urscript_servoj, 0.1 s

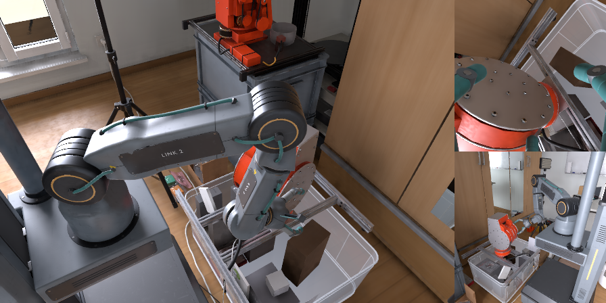R joints 28 67 128 -12 -79 -168, 548 -112 554, 79 17 -58, -57 -11 -81, 120, tips 0 -63 146, 55 32 147, -64 41 144. Torso joints 331. Camera 82 -550 1386, 36 63 -69, 87 -50 0
servoj([0.4910, 1.1753, 2.2410, -0.2167, -1.3771, -2.9281])
rq_move(40)
set_thumb([0.000, -0.063, 0.146])
set_index([0.055, 0.032, 0.147])
set_middle([-0.064, 0.041, 0.144])
set_torso([0.331])

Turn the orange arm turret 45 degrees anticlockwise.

servoj([0.5134, 1.1725, 2.0842, -0.4060, -1.2248, -2.8984])
rq_move(70)
set_middle([-0.045, 0.024, 0.148])
